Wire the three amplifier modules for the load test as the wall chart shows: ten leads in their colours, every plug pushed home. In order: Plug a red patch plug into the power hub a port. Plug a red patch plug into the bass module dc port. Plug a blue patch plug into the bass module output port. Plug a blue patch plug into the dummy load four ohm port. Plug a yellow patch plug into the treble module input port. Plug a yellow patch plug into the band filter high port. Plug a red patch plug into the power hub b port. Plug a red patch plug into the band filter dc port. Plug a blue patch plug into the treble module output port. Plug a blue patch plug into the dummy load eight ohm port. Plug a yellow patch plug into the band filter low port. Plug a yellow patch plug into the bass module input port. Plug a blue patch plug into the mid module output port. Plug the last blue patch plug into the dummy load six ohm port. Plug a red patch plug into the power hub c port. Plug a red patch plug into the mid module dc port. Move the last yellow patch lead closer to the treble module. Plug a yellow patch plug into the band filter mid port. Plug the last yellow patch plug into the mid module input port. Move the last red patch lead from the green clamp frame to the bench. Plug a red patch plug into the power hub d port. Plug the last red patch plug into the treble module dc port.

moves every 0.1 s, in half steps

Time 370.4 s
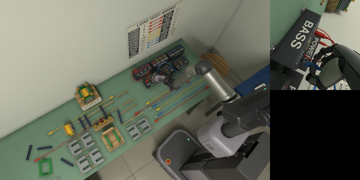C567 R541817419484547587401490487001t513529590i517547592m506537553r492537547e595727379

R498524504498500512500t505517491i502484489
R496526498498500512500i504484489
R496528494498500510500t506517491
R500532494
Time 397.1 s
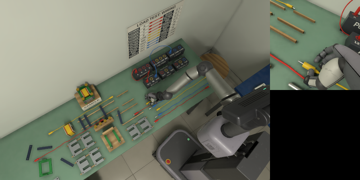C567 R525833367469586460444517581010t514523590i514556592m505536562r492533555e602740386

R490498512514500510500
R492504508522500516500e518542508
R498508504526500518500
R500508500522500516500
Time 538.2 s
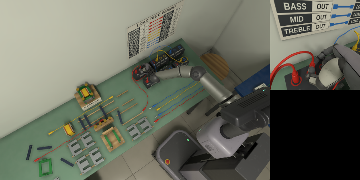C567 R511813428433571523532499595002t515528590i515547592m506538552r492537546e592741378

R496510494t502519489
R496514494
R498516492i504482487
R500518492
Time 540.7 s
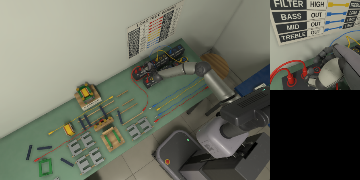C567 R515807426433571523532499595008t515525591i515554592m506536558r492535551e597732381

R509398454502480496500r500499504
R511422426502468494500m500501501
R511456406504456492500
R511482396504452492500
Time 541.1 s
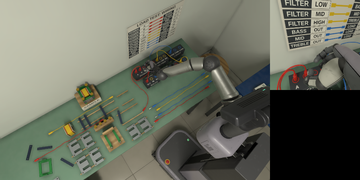C567 R517792419432572516522498598011t514523591i514556592m506536562r492534555e604719382

R509500394504450492500
R509510394502450492500
R507516396502450492500
R509522398502448492500
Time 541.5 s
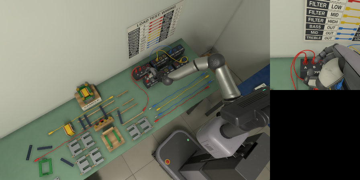C567 R519792400434575498492496600011t514523591i514556592m506537562r492534555e608716382

R507530400502448492500
R507536402502448492500
R507546404504450492500
R507552408504450492500
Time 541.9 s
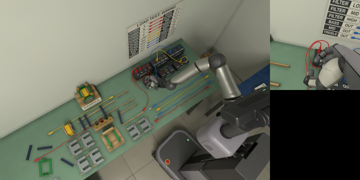C567 R520798385440578482465495593011t514523591i514556592m506537562r492534555e609717383

R505558410504450492500e498540514
R505562416502450492500e492548512
R505570422502450492500
R503574428502450492500
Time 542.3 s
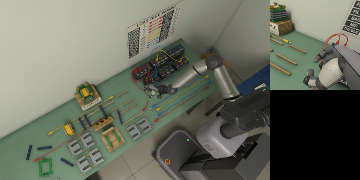C567 R521806373449581470444495583011t514523591i514556592m506537562r492534555e608723385

R503574434502452494500
R501572442502456494500
R501564454502462494500
R502554466502470496500
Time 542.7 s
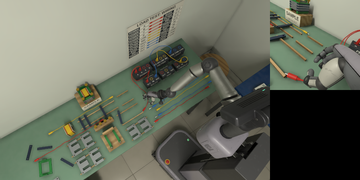C567 R522819362462583459423497564011t514523591i514556592m506537562r492534555e606732386

R502536478502480496500
hold
hold
hold
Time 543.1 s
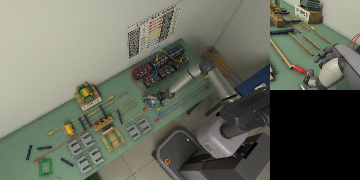C567 R523824359467584456418498557011t514523591i514556592m506537562r492534555e605735386

hold
R492508488
R486518480
R480528472
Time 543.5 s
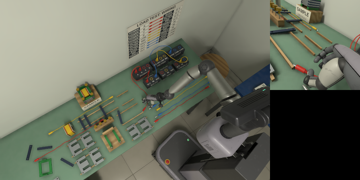C567 R522825358468584456418498557011t514523591i514556592m506537562r492534555e603736386

R480534470
R484534476
R488532482
R494528490
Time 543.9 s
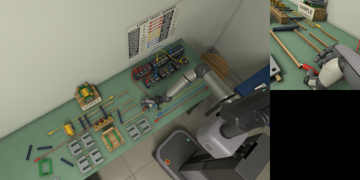C567 R519831354468584456418498557011t514523591i514556592m506537562r492534555e599741384

R498526494
R498520498
R500516498
R500510498
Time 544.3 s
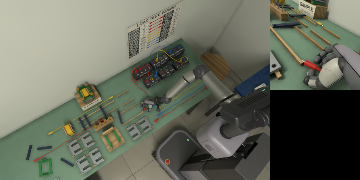C567 R519834354468584456418498557011t514523591i514556592m506537562r492534555e599745383

R500508498
hold
hold
hold
Rt500505500i501495500
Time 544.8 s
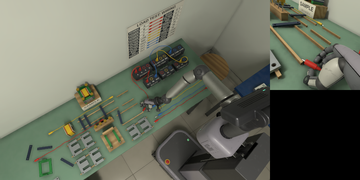C567 R519834354467584457418498557011t515523590i514556592m506537562r492534555e599745383

hold
Ri501495500
Ri500495500
Ri500495500
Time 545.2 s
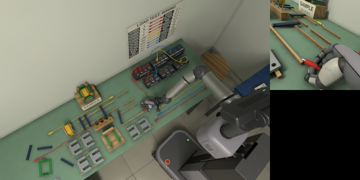C567 R519834354467584457418498557003t515527590i515549592m506537562r492534555e599745383

Rt499502501i499500500
Rt499500500i500498499
Rt500504498i501494497m500500499r500500498
Rt500507496i502490495m500500497
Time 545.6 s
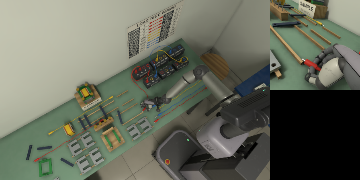C567 R519834354467584457418498557002t516528590i515547591m506537561r492534554e599745383

Rt500509496i502490495r500500497
R500498498m500500497
R500490498m500500497r500500498
R502476500r500500498
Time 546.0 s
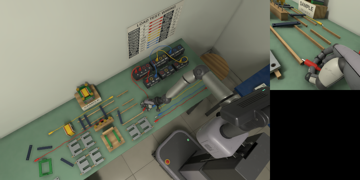C567 R519834354468584457418498557001t515528590i516547591m506537557r492534552e599745383

R502460506t500505498i501493497m500500497r500500498
R504450518t500503499i500496498r500500498
R506442526m500500498r500500498
R506448528m500501498r500501498
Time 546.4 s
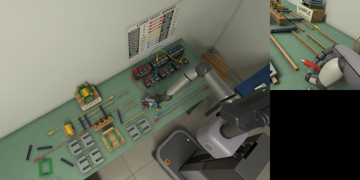C567 R519827357467584457418498557002t515528590i515547592m506537554r492534549e600739384

hold
hold
hold
R500496500
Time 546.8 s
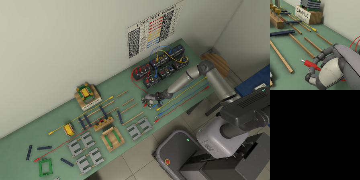C567 R520824359468584457418498557002t515528590i515547592m506538553r492535548e602735385

hold
hold
R502484510508498498500
R504468524518496494500
R507450540528492490500
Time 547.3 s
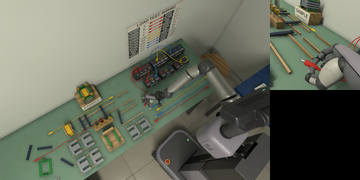C567 R520822360469586459417497556002t515528590i515547592m506538553r492535548e602732384

R509436550536490486500
R511428560542490483500
R513424564546490481500
R513424570548490481500t500505498i501495497r499501499
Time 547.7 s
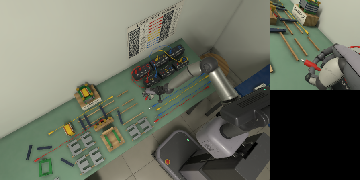C567 R522812369477594476414492551002t515528590i515547592m506538553r492535548e598716377

R513428574548490481500
R515434576548490481500t500504499i501496498
R515440580548490481500
R517448582548490479500
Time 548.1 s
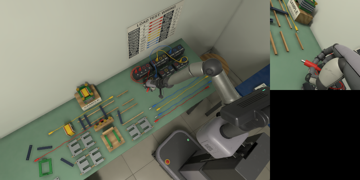C567 R524802382487599499411488543003t514527590i516547592m506538553r491536547e595702365

R517456584546490479500t501504498
R517462586548490479500
R517468590548490481500
R517476592548488481500i501495497
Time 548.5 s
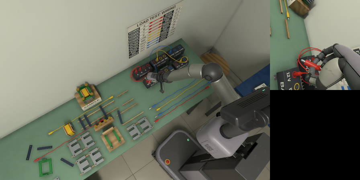C567 R527796396497597524407488535002t515528590i516547592m506538553r491536547e591698357

R517482594548488481500i500496498
R519490596548488481500t500505498i500495497
R521494598548490481500t501506498i501494497
R521496600548490481500t501507497i502493496
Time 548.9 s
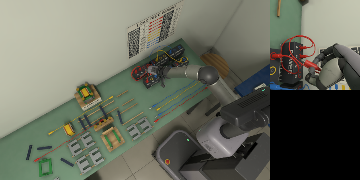C567 R530794413503588548404489526002t515528590i515547592m506538553r491536547e587701354

R521496600546490481500t501508497i502492496
R521498600546490481500t501509496i501491495
R521498600548488481500e480548520
R521506600548488481500e484556530
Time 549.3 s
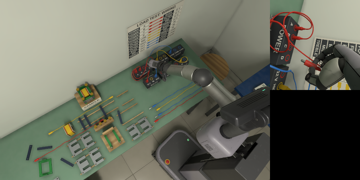C567 R533793427507575565402493520002t515528590i516546591m506538553r491536547e583708355

R521516598546490481500e486564536
R519540584540492483500e491574542
R517558564532494488500
R510568538
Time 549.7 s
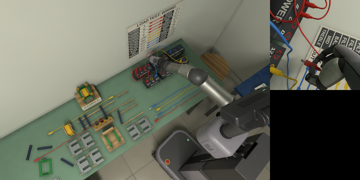C567 R536796443509557581401498513002t515528590i516546591m506538553r491536547e581718361

R506566520512496496500t501508496i501493496m500500499
R504554506t501507497i501494497
R502542500t501504498i501497498
R502528498
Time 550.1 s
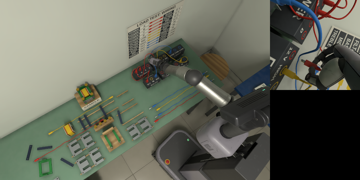C567 R537807447509551585401500511002t515528590i516547592m506538552r491536547e580727364

Ri501496498m500500501
R500504498
hold
hold
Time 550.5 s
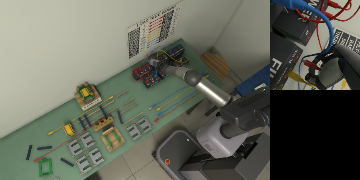C567 R537809447509551586401500511002t515528590i516547592m506538553r491536547e580729364

R500500496502500504500
R500502496506500506500
R500502496508502508500
R500502496508502508500
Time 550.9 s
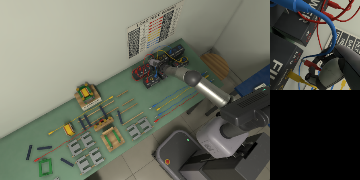C567 R537809447508550586401497511002t515528590i516547592m506538553r491536547e579730364

R500504496506500506500
R500508496504500504500
R502512498
R502514498
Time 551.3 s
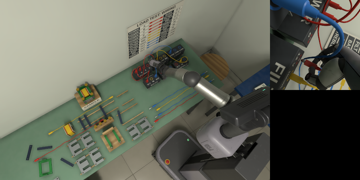C567 R536811446507548588401494511002t515528590i516547592m506538553r491536547e579732364

R502514498
R500514498
hold
Rt501505498i501494497
